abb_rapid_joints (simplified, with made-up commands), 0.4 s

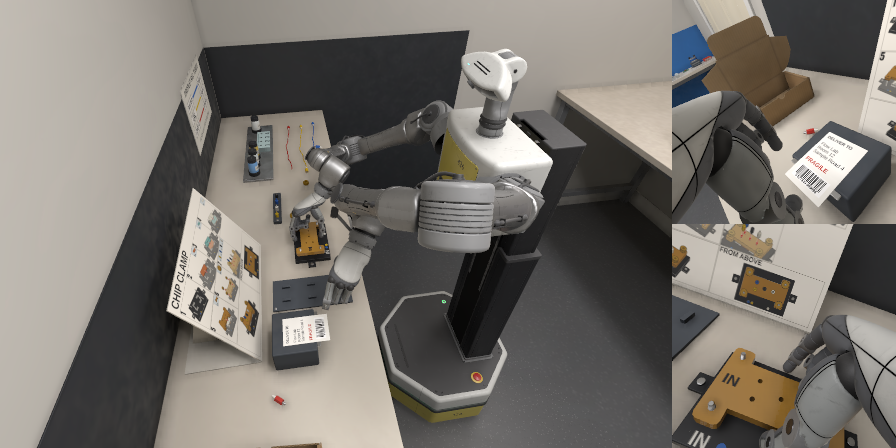R joints 41 40 -34 120 -141 85 -112, 558 -65 41, 0 33 -94, 100 -2 0, 46, tips 12 8 134, 17 93 135, 7 47 78, -11 43 70. L joints 118 64 -116 129 -112 90 -24, 524 278 163, 31 2 -95, -40 -90 -15, 34, tips 14 -16 125, 16 -86 127, 7 -47 80, -11 -43 71. Torso joints 727. Base. Camera 571 818 891, -9 -73 -67, -99 14 -2
T_ROB_R: MoveAbsJ [40.9,40.4,-33.6,119.6,-141.2,85.1,-112.3], v10, fine, tool0;
T_ROB_R: g_MoveTo 46.4;
T_ROB_R: Set_thumb [11.6,7.7,133.8];
T_ROB_R: Set_index [16.7,93.3,135.4];
T_ROB_R: Set_middle [6.6,47.2,78.3];
T_ROB_R: Set_ring [-10.6,43.4,69.9];
T_ROB_L: MoveAbsJ [118.1,63.9,-115.9,128.7,-112.0,89.7,-23.9], v10, fine, tool0;
T_ROB_L: g_MoveTo 34.0;
T_ROB_L: Set_thumb [13.7,-16.2,125.4];
T_ROB_L: Set_index [16.1,-85.6,126.5];
T_ROB_L: Set_middle [6.6,-47.2,80.0];
T_ROB_L: Set_ring [-10.6,-43.2,70.8];
Set_torso [726.8];
Set_base [0.0,0.0,0.0];

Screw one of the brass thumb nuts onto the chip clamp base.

T_ROB_R: MoveAbsJ [44.7,43.3,-31.8,120.1,-136.4,87.3,-114.5], v100, fine, tool0;
T_ROB_R: g_MoveTo 45.6;
T_ROB_R: Set_thumb [11.3,8.1,133.8];
T_ROB_R: Set_index [16.8,93.8,135.4];
T_ROB_R: Set_middle [6.6,47.0,79.5];
T_ROB_R: Set_ring [-10.6,43.4,71.1];
T_ROB_L: g_MoveTo 34.1;
T_ROB_L: Set_thumb [13.4,-15.5,125.5];
T_ROB_L: Set_index [16.3,-85.3,126.0];
T_ROB_L: Set_middle [6.6,-47.2,80.1];
T_ROB_L: Set_ring [-10.6,-43.2,70.4];
Set_base [0.1,0.1,0.0];
